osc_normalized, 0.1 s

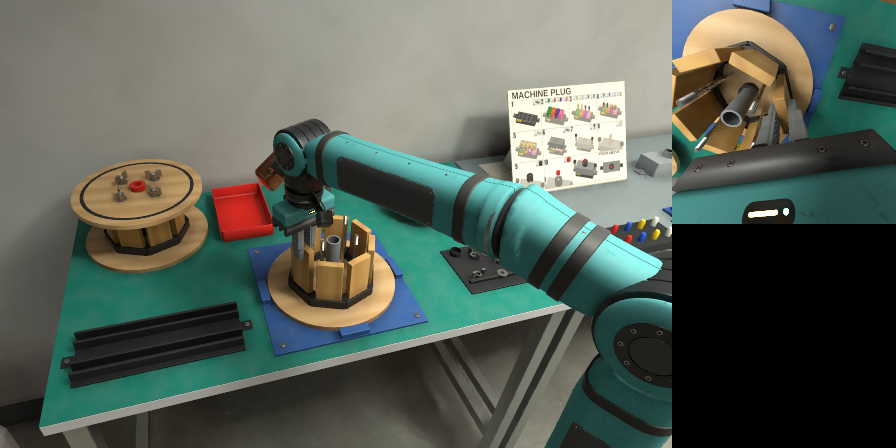R 614 71 136, 0 0 -100, -4 100 0, 13. Camera 38 474 728, 61 -51 -60, -61 -79 5

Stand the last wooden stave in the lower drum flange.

[0.000, 0.000, -0.015, 0.000, 0.000, 0.000, 1.00]
